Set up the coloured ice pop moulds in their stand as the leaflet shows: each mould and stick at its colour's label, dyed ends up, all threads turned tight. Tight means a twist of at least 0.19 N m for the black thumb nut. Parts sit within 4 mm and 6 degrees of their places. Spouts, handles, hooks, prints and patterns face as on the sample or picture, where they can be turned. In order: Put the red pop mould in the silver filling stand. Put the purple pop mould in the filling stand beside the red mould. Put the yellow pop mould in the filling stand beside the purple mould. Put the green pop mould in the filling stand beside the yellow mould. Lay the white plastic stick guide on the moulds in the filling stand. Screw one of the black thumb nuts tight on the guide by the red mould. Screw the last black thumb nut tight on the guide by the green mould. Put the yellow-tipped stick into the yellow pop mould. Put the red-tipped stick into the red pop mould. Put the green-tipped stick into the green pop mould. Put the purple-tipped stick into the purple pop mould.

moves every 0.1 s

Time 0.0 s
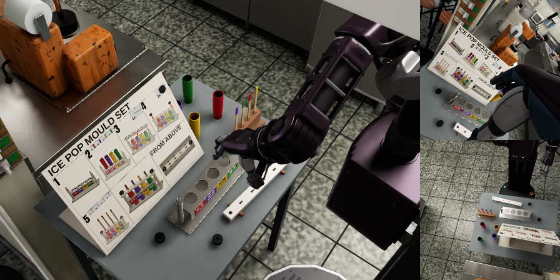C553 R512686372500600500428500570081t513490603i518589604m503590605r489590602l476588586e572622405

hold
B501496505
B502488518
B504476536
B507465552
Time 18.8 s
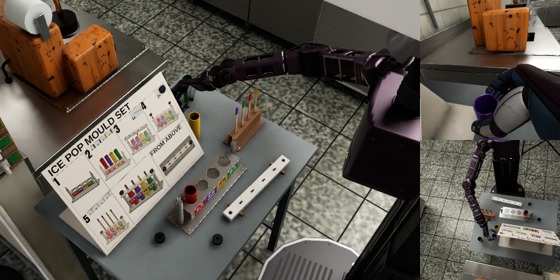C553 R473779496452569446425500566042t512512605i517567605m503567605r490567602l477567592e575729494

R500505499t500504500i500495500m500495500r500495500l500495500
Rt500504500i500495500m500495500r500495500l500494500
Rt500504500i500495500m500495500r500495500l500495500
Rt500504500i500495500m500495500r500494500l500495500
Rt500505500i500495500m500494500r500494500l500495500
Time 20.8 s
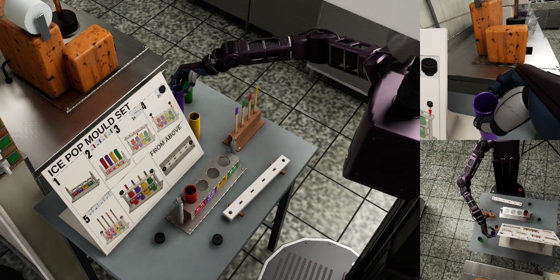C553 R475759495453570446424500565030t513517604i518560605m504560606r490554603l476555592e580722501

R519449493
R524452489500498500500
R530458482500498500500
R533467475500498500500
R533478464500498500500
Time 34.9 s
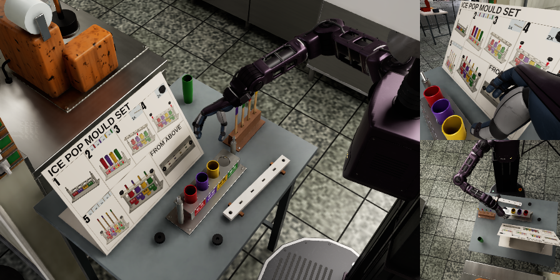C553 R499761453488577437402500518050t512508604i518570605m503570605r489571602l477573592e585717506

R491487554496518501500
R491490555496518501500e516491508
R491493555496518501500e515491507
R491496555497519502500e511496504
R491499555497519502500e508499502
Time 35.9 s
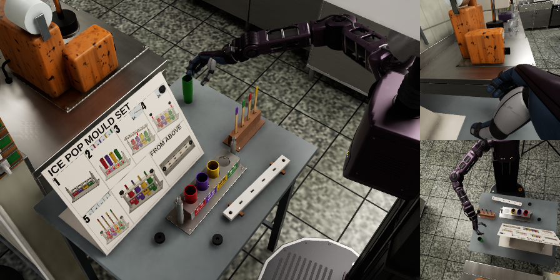C553 R488761511445567450432500574050t512508604i518570605m503570605r489571602l477573592e593715509

R492521546498517503500
R494521536499513502500
R496517523500508501500
R498510511
R499503503
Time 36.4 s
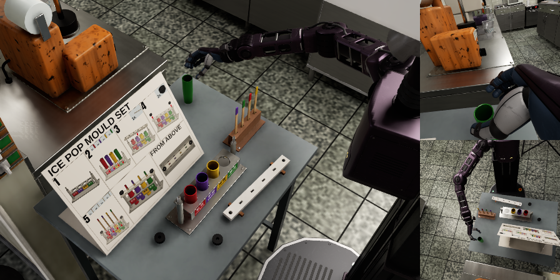C553 R485769525436564458445500583050t512508604i518570605m503570605r489571602l477573592e587719505

hold
R500500498500500500500
hold
hold
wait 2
R501498498
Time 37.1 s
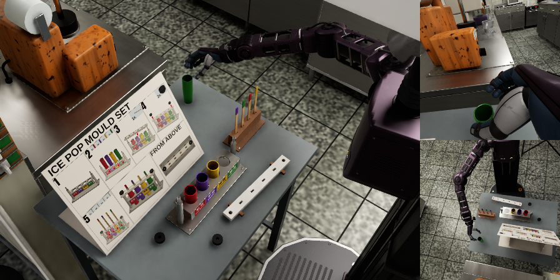C553 R485769525436564458445500583050t512508604i518570605m503570605r489571602l477573592e586719505

hold
R501498498
hold
R501499498
hold
hold
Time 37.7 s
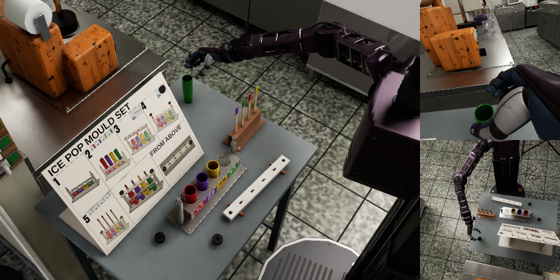C553 R485769525436564458445500583050t512508604i518570605m503570605r489571602l477573592e587719505

R495505498
R489512498
R488518497
R492520498t500506500i500494500m500495500r500495500l500496500
R497520499
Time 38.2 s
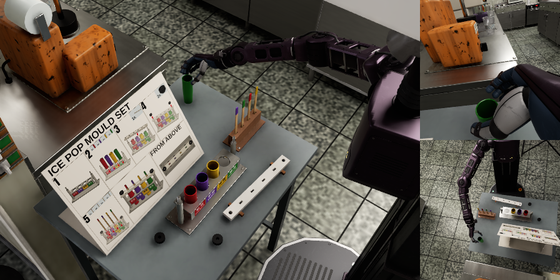C553 R481775524436564457445500583049t513509604i518570605m503570605r489570602l477572592e580724500

R500515499r500495500l499496500
R501509498t500504500i500495500m500496500r500495500l499496500
Rt500504500i500496500m500496500r500495500l500496500
R500500499t500504500i500496500m500496500r500495500l500496500
Rt500504500i500496500m500496500r500495500l500496500
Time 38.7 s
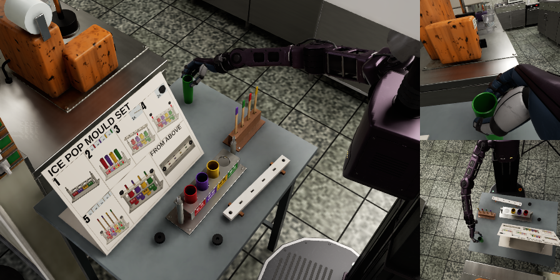C553 R481780524436564458445500583033t513516604i518562605m504562605r489561602l477564592e578728496

Rt500499500i499500500m500496500r500495500l500496500
Rm500496500r500495500l500496500
Rt500503500i500499500m500501500r500497500l500495500
R501494498t501510499i500496500m500501500
R501484496500499500500t501512498i500495499l500498500e508484515
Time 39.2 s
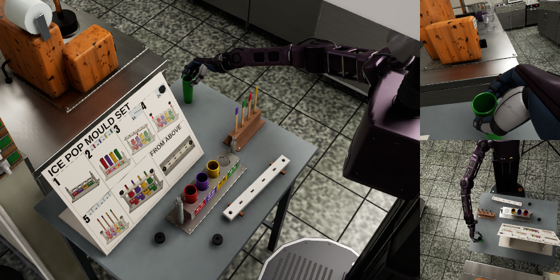C553 R481779524436564458445500583032t513517605i518561606m504562605r489556602l477558592e578728497

R503475489501496500500i500494499m500497499l500499500
R509473477500493500500m500496499r500499500l500499500
R513474466499492500500t500507499i500493499m500495499
R516475458499491500500t500508499
R517474454500490500500m500497500
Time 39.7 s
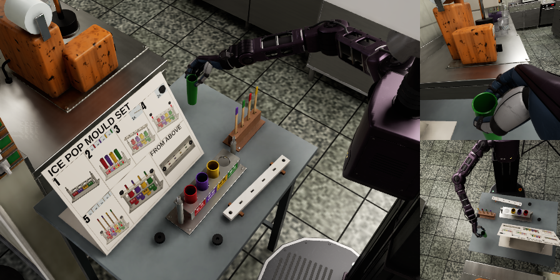C553 R486767511442565450435500576031t513517604i518560605m503561605r489555602l477557592e589718507

R517475451500490500500
R517478451500490500500
R517481451500490500500
R517482451499489500500
R517484451499489500500
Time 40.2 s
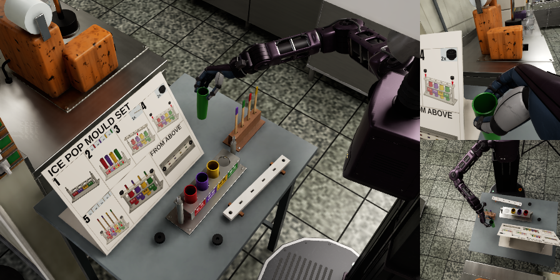C553 R495756486452565441423500563031t512517605i518560605m503561606r489555602l477557592e599719509

R518485451500489500500
R518488451500490500500
R517491450499490500500
R518495449499489500500
R518500451500491500500
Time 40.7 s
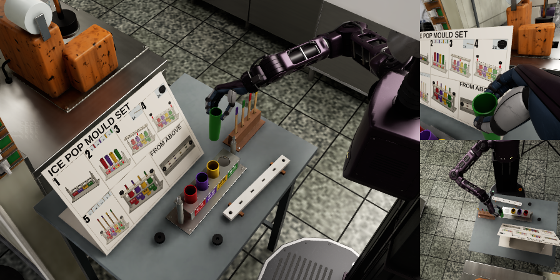C553 R505752461463565433413500549031t512517605i518560605m503561606r489555602l477557592e602721508

R517507453500495500500
R515513459
R511516471e502518490
R506514483
R502508493500499500500
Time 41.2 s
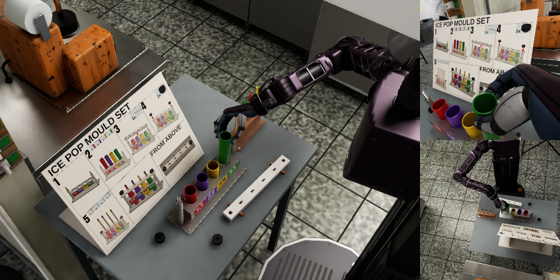C553 R510758446465564432411500546031t512517605i518560605m503561606r489555602l477557592e603730503

R501503497
hold
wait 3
R499500500
R499501500
hold
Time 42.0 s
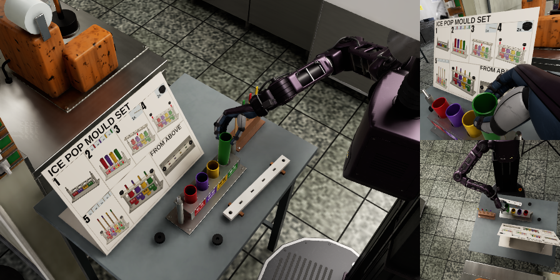C553 R510759446465564432411500546031t512517605i518560605m503561606r489555602l477557592e603730503

hold
hold
R499502499503500498500
R499506499505500497500
R499515499t502509498m500496498
R500523499502500499500
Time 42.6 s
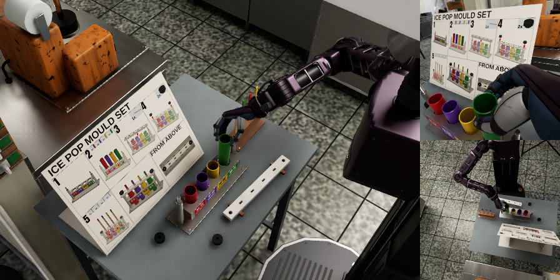C553 R510761446467568434411501546031t512517605i518560605m503561606r489555602l477557592e601731503

R501527499
R501527499
R500525499
R500522499
R500518499
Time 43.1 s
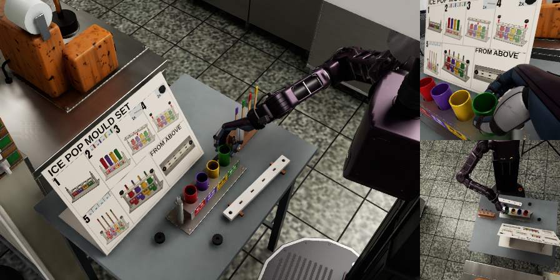C553 R510775446467569435411501545031t514517604i518560605m503560605r489555602l477557592e603737499

R500513499
R500507499t499509499i499494499m500498500
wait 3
Rt500507499i500496499
Rt500502500i500499500m500499500
Rt500499500i500501500m500501500r500501500l500501500
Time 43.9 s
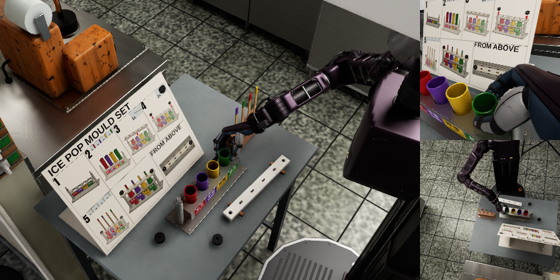C553 R510778446467569435411501546032t513517605i517561606m503561605r489555602l477557592e603738497

Rt500497500i500503500m500503500r500504500l500504500
Rt500495500i500505500m500506500r500506500l500506500
Rt500493500i500508500m500508500r500512500l500511500
Rt500495500i500505500m500505500r500511500
Rl500507500
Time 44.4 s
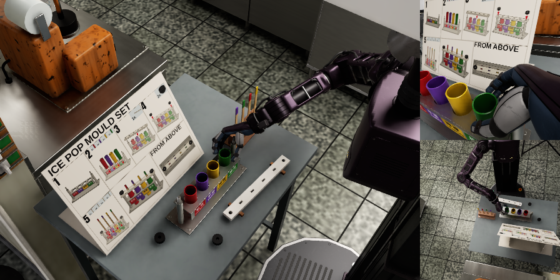C553 R510778446467569435411501546046t513510605i517568606m503569605r489567602l477568592e603738497

R500500499r500503500
hold
hold
Rt500501500
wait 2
Rt500505500i500495500m500495500r500495500l500497500
R501500499
Rm500495500r500495500l500497500
Rt500504500i500494500m500495500r500495500l500497500
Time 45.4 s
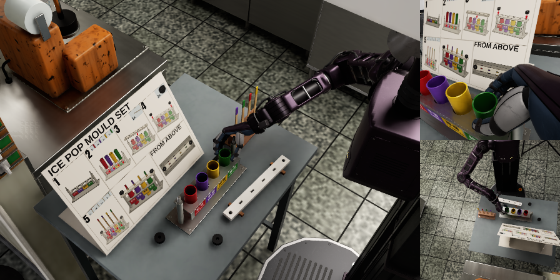C553 R511778446467569435411501546037t513514605i517564606m503564605r489564602l477567592e604738497

R500499500t500505500i500494500m500495500r500495500l500497500
R500498499i500494500m500495500r500495500l500497500
R499497499499501501500t500500499i500499500m500495500r500495500l500497500
R499497499499501502500t500504499i500497499m500499499r500494500l500491500
R499498499499500502500t500510498i500495499m500499499
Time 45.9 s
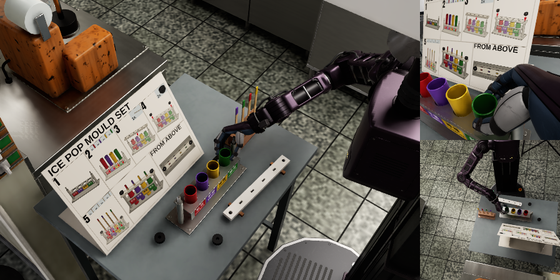C553 R510778447466568435411500546032t513515605i517560606m503559606r489557602l477562592e604739497

Rt501512498i500495499
Rm500498499
Ri500494499
R500499499t501509499
R500499499501500499500
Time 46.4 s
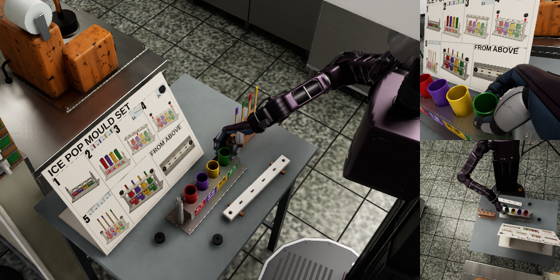C553 R510777446466567434411499546030t513517604i518560606m503560605r489555602l477556592e604739497

R499500498503500499500
R499501498503500499500
R500503498
R500503498
hold
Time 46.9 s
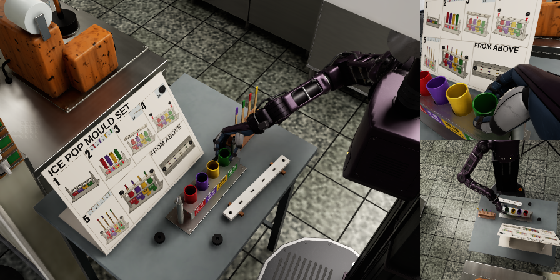C553 R510778446466569436411499546030t513517605i518560606m503560605r489555602l477556592e603739497

hold
R500500499
hold
Rt500507499i500495499m500498500
Rt500502500i500498500m500499500
Rt500499500i500501500m500501500r500501500l500501500
Rt500497500i500503500m500503500r500504500l500504500
Rt500495500i500505500m500506500r500506500l500506500
Rt500493500i500509500m500508500r500511500l500512500
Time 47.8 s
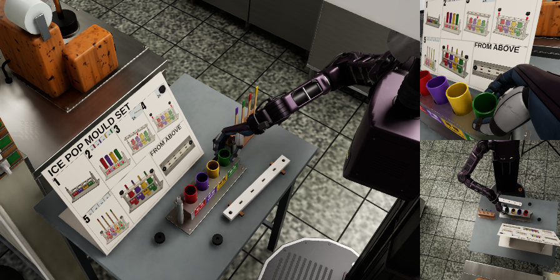C553 R510778446466569436411499546038t513513605i518564606m503565605r489559602l477560592e603739497

Rt500495500i500507500m500505500r500511500
Rt500498500l500508499
Ri500500499
hold
hold
hold
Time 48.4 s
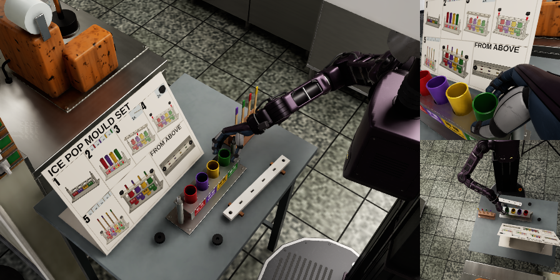C553 R510778446466569436411499546046t513510605i518568605m503568605r489569602l477570591e603739497

R500490499
R500479499e497489509
R500469499e495484512
R500465499
R500468499
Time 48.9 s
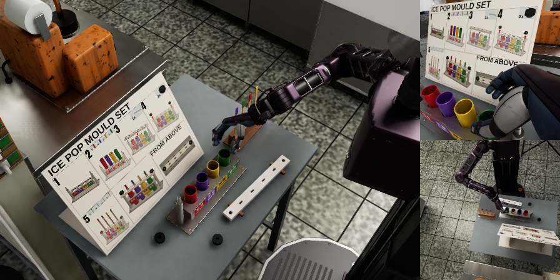C553 R510766446466569436411499546046t513510605i518568605m503568605r489569602l477570591e602734500

R500475499
R500486499
hold
hold
hold
B500503497
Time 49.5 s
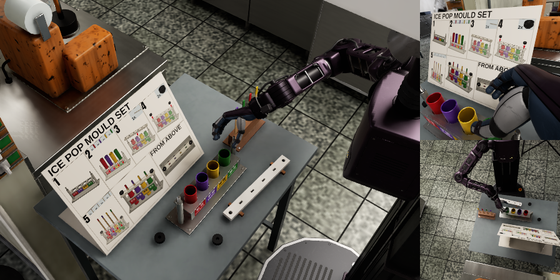C553 R510761446466569436411499546046t513510605i518568605m503568605r489569602l477570591e601731502

B500513489
B500527477
B500541466
B500552457
B500558451
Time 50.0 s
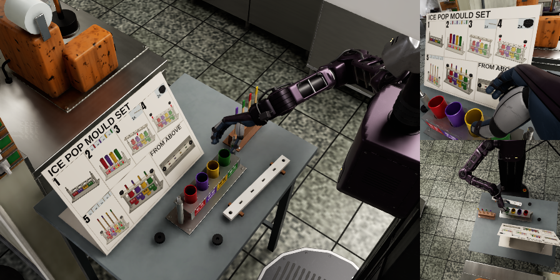C553 R508761441461569440416499554046t513510605i518568605m503568605r489569602l477570591e604732488

B501562447
B501561448
B501558450
B500550457
B500539467
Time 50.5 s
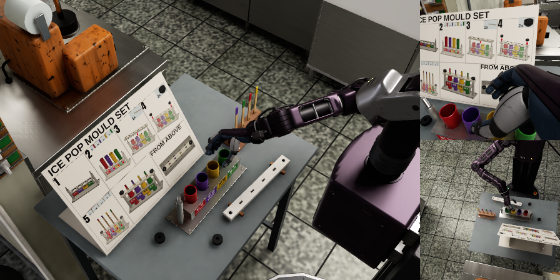C553 R504761431450570448427499569046t513510605i518568605m503568605r489569602l477570591e607731460

B500527477
B500512489
hold
hold
hold
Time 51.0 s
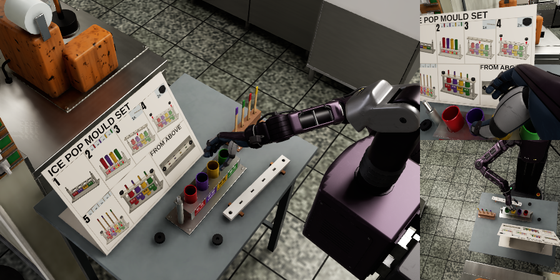C553 R503761430448569450430499572046t513510605i518568605m503568605r489569602l477570591e607731454

hold
hold
R509501499503500497500i500501501m500501500r500501500l500501500
R521504501505499495500
R533508501508499492500
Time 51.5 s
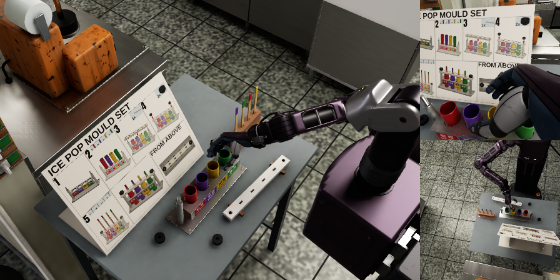C553 R507762430451573452430499571047t513510605i518569606m503569605r489569602l477571591e610730454

R539512500510499489500
R541518499512499487500
R539525500512498487500
R535531502513498487500
R531536504512498487500
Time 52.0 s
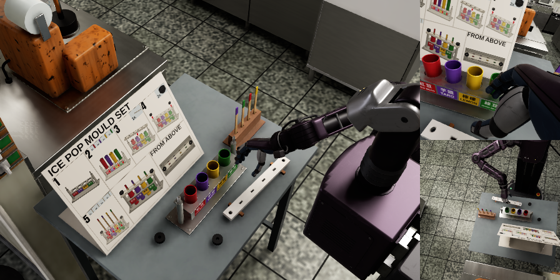C553 R527773431468589468428499570047t513510605i518569606m503569605r489569602l477571591e621726453

R524538503512499488500
R518539502511499489500e499510494
R509533500509499491500
R503525500507499493500
R501513499
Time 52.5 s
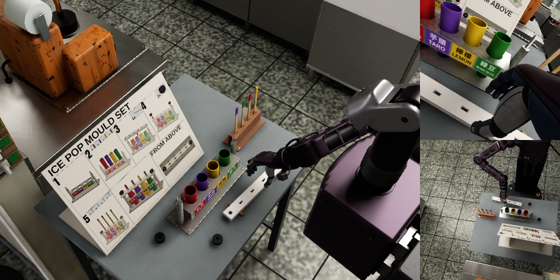C553 R536790433485597484427500568047t513510605i518569606m503569605r489569602l477571591e620731450

R500504499
hold
hold
R499510500
R500519501t500505500i500496500m500495500r500495500l500494500
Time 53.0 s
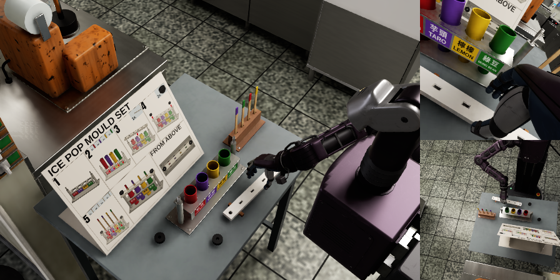C553 R536794433486598485427500568047t513510605i518569606m503569605r489569602l477571591e620732449

R500522501
R500518500i500495500m500495500r500495500l499494500
R500511500t500504500i500493500m500495500r500495500l499494500
Rt500504500i500493500m500495500r500495500l500494500
R499500499t500504500i500492500m500495500r500495500l500494500
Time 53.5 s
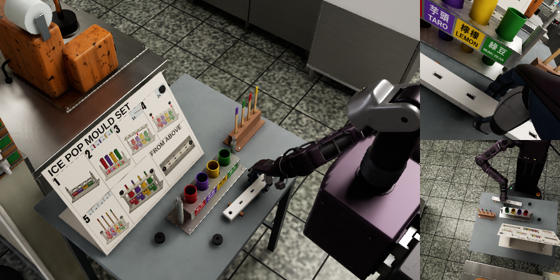C553 R536800433486598485427500568032t513516605i518560606m503561605r489561602l477561591e620735447

R499500499t500505500i500492500m500495500r500494500l500494500
Rt500500499i500498499m500495500r500494500l500495500
Rt500503499i500496499m500499500r500492500l500494500
Rt500509498i500494498r500499500l500501500
Rt500515498i500492499m500499499r500499499l500501500
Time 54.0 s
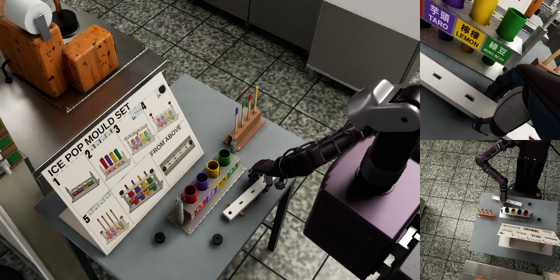C553 R536800433486598485427500568030t513514605i518557606m503558606r489555603l477555592e620735447

R499498499t500516497i500493498r500498499l500501500
R499488499r500498499
R499478500500498501500t500513497r501498499
R500474500500494505500
R500475500499490509500
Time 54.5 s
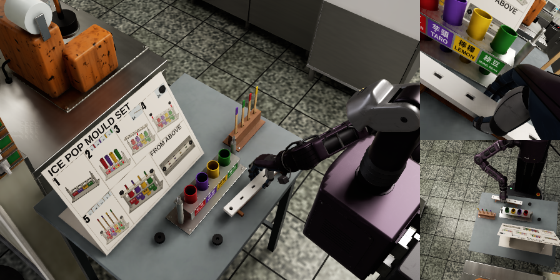C553 R536792433482597484423497564029t513516604i518557606m503558605r490557602l477557592e621732449

R500477500498487512500r500499500
R500477501498486513500
R500477501498486514500
R499477500498486514500
R498476500498486513500
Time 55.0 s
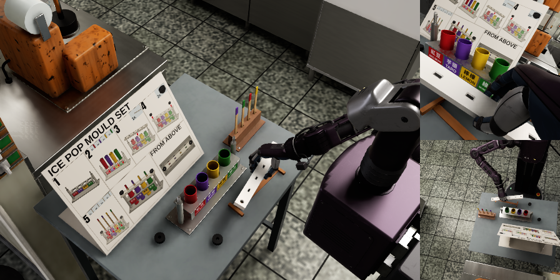C553 R535781433466590474413480544029t513516604i518557606m503558605r489557602l477557592e630721451

R496474501498486513500
R494470501499485513500
R491466501499486513500
R483460501499488511500
R474456500499491508500
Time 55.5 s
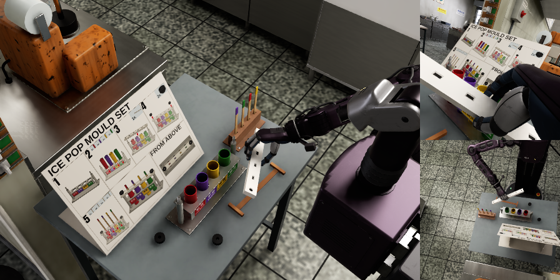C553 R530763434455581463411462524029t513516604i518557606m503558605r489557602l477557592e631712455

R462460497500498501500
R455469494502504494500e455483523
R456482493503509489500e450489520
R461492494503512487500e449495514
R467500493502514486500
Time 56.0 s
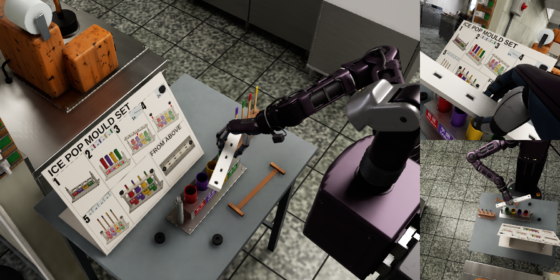C553 R511753432462587468409471531029t513516604i518557606m503558605r489557602l477557592e609705464

R472505494503514486500
R476509495503514486500
R479512496503513486500
R482514497503513486500
R485515497503512487500
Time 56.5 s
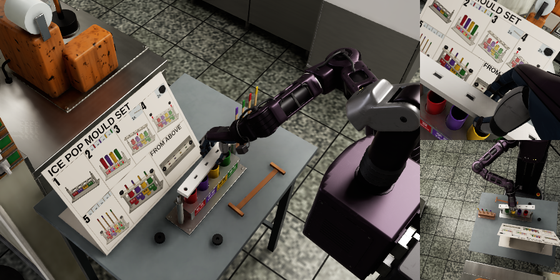C553 R499760430480596481416494553029t513516604i518557606m503558605r489557602l477557592e586708464

R490512498502510490500
R495509498501507493500
R498505499501504496500
Rt500513498i499493499m501498499r500498499l501499500
hold
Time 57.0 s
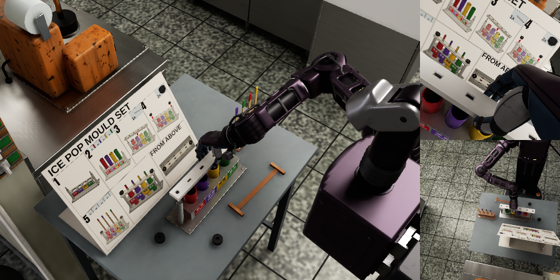C553 R497763430488598484420500561029t513516604i518558606m503558605r489557602l477557592e577709462

hold
hold
hold
R501498498
hold
hold
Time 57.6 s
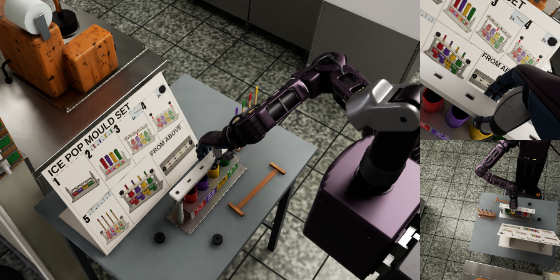C553 R498763430487598484420500560029t513517605i517558606m504558605r489557602l477557592e577709462

hold
R500502500499499500500
R500504500499497501500
R500505500499497501500
R500505500499498501500
R500506499e501500500
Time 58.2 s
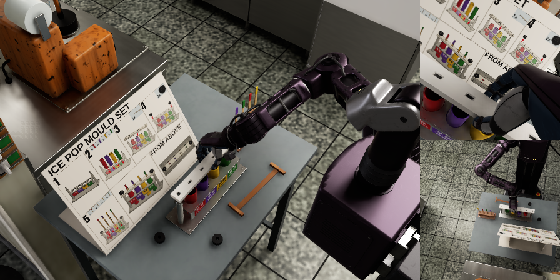C553 R498765431487597481418500558029t513517605i517558606m504558605r489557602l477557592e578710463

R500507499
R499509498
R500512498
R500513499
R500513499
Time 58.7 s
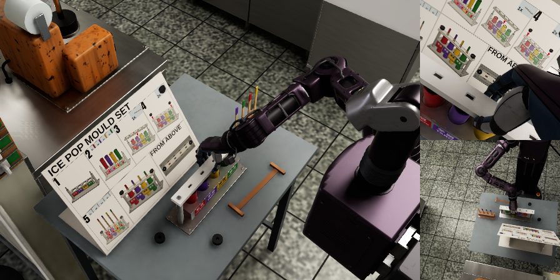C553 R498771430487597481418500558029t513517605i517558606m504558605r489557602l477557592e578713462

R500508499
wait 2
Rt500506499i500496499m500499500r500499500
Rt499500500i500499500m500499500r500500501
Rt500498500i500502500m500502500r500502500l500502500
Rt500496500i500505500m500505500r500505500l500505500
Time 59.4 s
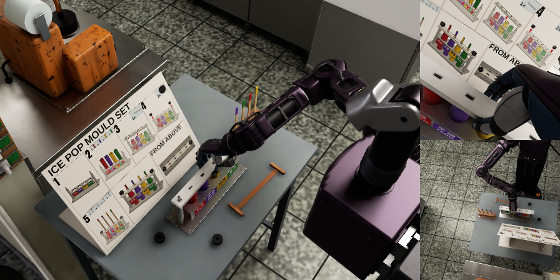C553 R498773431487597481418500558032t513514605i517559606m504559605r489558602l477557592e578714461

Rt500493500i500512499m500509500r500510499l500512500
Rt500494500i500510499l500511500
Rt500499500i500505499
Rr500502500
hold
Ri500499500
Rt499501500
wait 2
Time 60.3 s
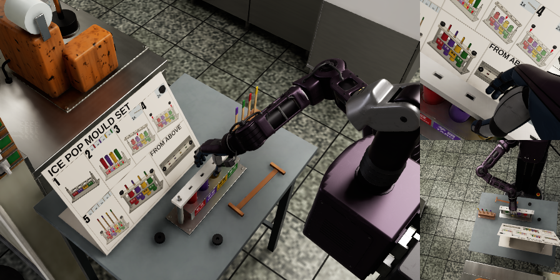C553 R498773431487597481418500558043t513511605i517567605m504567605r489568602l477569592e578714461

R499490498
R497481495501500500500t500499500i500501500m500501500r500501500l500501500
R489473486502499499500
R480471475503498498500e467485495
R473475466503498497500e455485489
